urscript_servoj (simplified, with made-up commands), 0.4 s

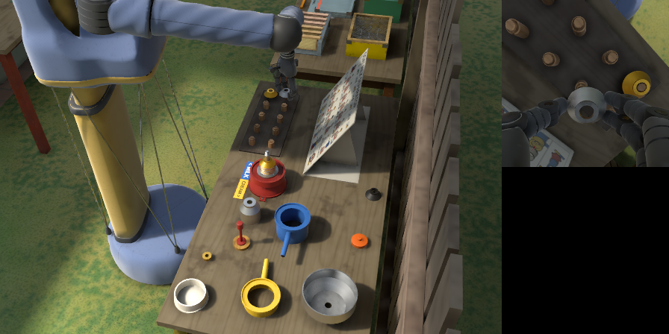R joints 81 0 -112 89 -68 -8 60, 624 194 89, -1 -1 -100, -50 87 0, 51, tips 0 -37 176, 15 37 178, -15 36 178. Torso joints 880. Base. Camera 699 -1681 1507, -9 70 -71, 100 9 -4
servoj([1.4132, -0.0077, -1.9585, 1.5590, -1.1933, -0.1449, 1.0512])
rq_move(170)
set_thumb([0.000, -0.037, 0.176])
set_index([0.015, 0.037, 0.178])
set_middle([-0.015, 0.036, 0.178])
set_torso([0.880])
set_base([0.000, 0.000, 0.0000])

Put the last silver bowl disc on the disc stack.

servoj([1.4672, 0.1607, -1.9500, 1.7448, -1.2282, -0.1250, 1.0582])
rq_move(194)
set_thumb([0.000, -0.022, 0.173])
set_index([0.015, 0.024, 0.175])
set_middle([-0.015, 0.025, 0.175])
set_base([0.000, 0.000, 0.0002])
